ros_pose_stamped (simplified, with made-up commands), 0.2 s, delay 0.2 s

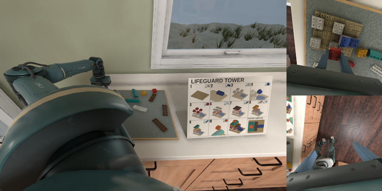R 384 -271 465, 0 0 -100, 0 -100 0, 110. L 167 699 80, 0 -1 -100, 84 -54 1, 31. Base. Head 57 37. Camera 76 73 498, 43 67 -60, 84 -54 0
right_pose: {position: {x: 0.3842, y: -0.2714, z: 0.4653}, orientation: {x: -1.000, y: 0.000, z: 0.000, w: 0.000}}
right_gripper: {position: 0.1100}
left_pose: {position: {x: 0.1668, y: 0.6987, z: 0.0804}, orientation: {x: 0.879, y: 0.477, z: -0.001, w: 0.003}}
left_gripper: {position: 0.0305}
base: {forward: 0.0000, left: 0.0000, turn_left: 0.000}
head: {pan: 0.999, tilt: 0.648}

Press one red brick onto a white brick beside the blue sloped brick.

right_pose: {position: {x: 0.3841, y: -0.2717, z: 0.4653}, orientation: {x: -1.000, y: 0.000, z: 0.000, w: 0.000}}
left_pose: {position: {x: 0.1661, y: 0.7048, z: 0.0801}, orientation: {x: 0.882, y: 0.470, z: 0.001, w: 0.000}}
left_gripper: {position: 0.0000}
base: {forward: -0.0001, left: 0.0000, turn_left: 0.000}
